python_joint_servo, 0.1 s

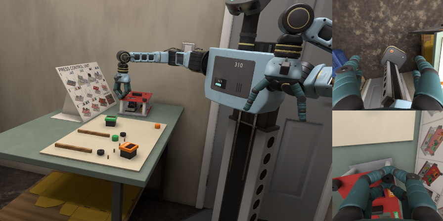R joints 95 111 -97 97 -92 88 -142, 290 -599 912, 0 0 -100, 63 -78 0, 0, tips 19 0 129, 19 7 132, -19 1 130, -19 -5 130. L joints 134 85 -100 133 -63 111 -9, 301 300 1091, 0 0 -100, 48 -88 0, 112, tips 19 66 131, 19 -66 131, -19 -66 131, -19 66 131. Torso joints 668. Base. Camera 894 606 1237, -59 -76 -28, -80 59 9
right.servo_j([1.650, 1.934, -1.692, 1.701, -1.604, 1.528, -2.479])
right.gripper.move(0.000)
right.move_thumb(0.019, 0.000, 0.129)
right.move_index(0.019, 0.007, 0.132)
right.move_middle(-0.019, 0.001, 0.130)
right.move_ring(-0.019, -0.005, 0.130)
left.servo_j([2.334, 1.484, -1.741, 2.317, -1.099, 1.944, -0.155])
left.gripper.move(0.112)
left.move_thumb(0.019, 0.066, 0.131)
left.move_index(0.019, -0.066, 0.131)
left.move_middle(-0.019, -0.066, 0.131)
left.move_ring(-0.019, 0.066, 0.131)
torso.move(0.668)
base.move(0.000, 0.000, 0.000)

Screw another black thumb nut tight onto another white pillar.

right.servo_j([1.645, 1.934, -1.687, 1.699, -1.600, 1.529, -1.836])
right.move_thumb(0.018, 0.009, 0.124)
right.move_index(0.019, -0.015, 0.119)
right.move_middle(-0.019, -0.015, 0.121)
right.move_ring(-0.019, 0.011, 0.121)
left.servo_j([2.335, 1.483, -1.740, 2.316, -1.097, 1.946, -0.155])
